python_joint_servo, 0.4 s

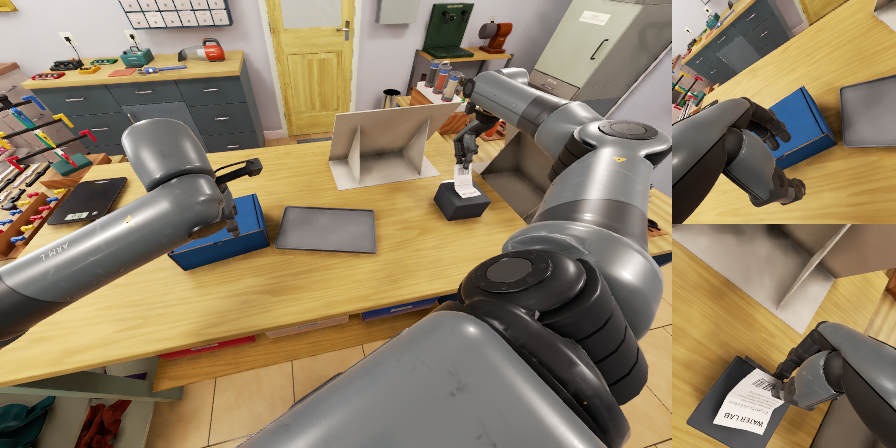R joints 39 91 -45 58 97 -81 -3, 436 -696 138, -50 17 -85, 80 -29 -53, 0, tips 17 39 124, 24 53 126, 6 44 75, -13 40 67. L joints 66 42 -57 126 51 -102 84, 495 -1 207, -11 0 -99, -99 2 11, 49, tips 17 -14 124, 27 -80 125, 6 -80 124, -16 -80 121. Torso joints 714. Base. Head -30 50. Camera 117 -39 565, 56 -32 -77, -50 -87 0
right.servo_j([0.689, 1.583, -0.791, 1.009, 1.696, -1.409, -0.047])
right.gripper.move(0.000)
right.move_thumb(0.017, 0.039, 0.124)
right.move_index(0.024, 0.053, 0.126)
right.move_middle(0.006, 0.044, 0.075)
right.move_ring(-0.013, 0.040, 0.067)
left.servo_j([1.145, 0.741, -0.988, 2.202, 0.895, -1.784, 1.470])
left.gripper.move(0.049)
left.move_thumb(0.017, -0.014, 0.124)
left.move_index(0.027, -0.080, 0.125)
left.move_middle(0.006, -0.080, 0.124)
left.move_ring(-0.016, -0.080, 0.121)
torso.move(0.714)
base.move(0.000, 0.000, 0.000)
head.move(-0.523, 0.874)

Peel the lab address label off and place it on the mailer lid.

right.servo_j([0.635, 1.751, -0.733, 1.161, 1.793, -1.409, -0.009])
right.move_thumb(0.018, 0.048, 0.120)
right.move_index(0.024, 0.044, 0.122)
right.move_middle(0.006, 0.044, 0.071)
right.move_ring(-0.013, 0.040, 0.063)
left.move_thumb(0.017, -0.013, 0.124)
left.move_middle(0.006, -0.080, 0.125)
left.move_ring(-0.015, -0.081, 0.121)
